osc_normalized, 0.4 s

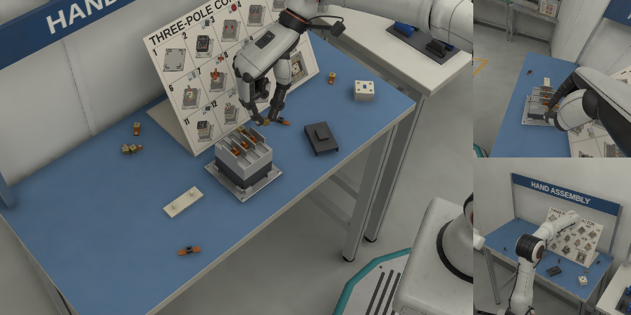R 571 22 140, -20 24 -95, 64 76 6, 0, tips 21 51 177, 22 83 178, 9 63 94, -15 59 84, -31 58 76. Base. Camera 230 835 1115, 28 -55 -79, -89 -45 0

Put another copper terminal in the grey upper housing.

[-0.086, 0.244, -0.004, 0.136, 0.096, 0.441, 1.00, 0.000, 0.000, 0.000, 0.000, 0.000, 0.000, 0.000, 0.000, 0.000, 0.000, 0.000, 0.000, 0.000, 0.000, 0.000, 0.000, 0.000, 0.000]
